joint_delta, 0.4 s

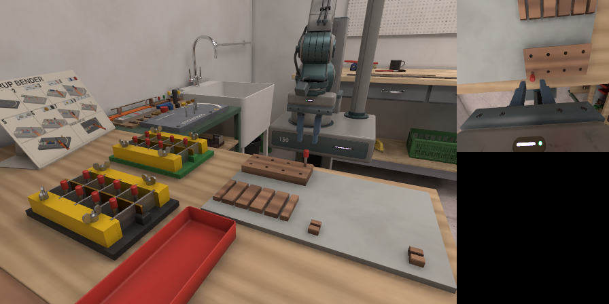R joints -26 7 -18 139 3 35 6, 366 49 120, 0 0 -100, -1 -100 0, 28. Torso joints 504. Base. Camera 1043 167 371, -81 -43 -40, -46 89 -3

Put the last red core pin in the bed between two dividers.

R504516504506515478488500 B500500500
